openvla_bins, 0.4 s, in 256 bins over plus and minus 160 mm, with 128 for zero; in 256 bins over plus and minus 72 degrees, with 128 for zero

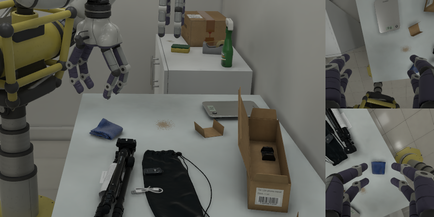R -215 -72 1738, -4 94 35, -89 -19 42, 80, tips 29 -53 235, 29 52 235, -29 52 235, -29 -53 235. L 36 -324 2039, -3 94 35, -9 34 -94, 202, tips 29 117 235, 29 -117 235, -29 -117 235, -29 117 235. Camera 724, 3 -94 -35

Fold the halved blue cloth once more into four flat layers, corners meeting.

131 141 141 128 128 128 52 128 143 128 128 115 128 128 115 128 128 141 128 128 128 128 128 128 128 255 128 128 128 128 128 128 128 128 128 128 128 128
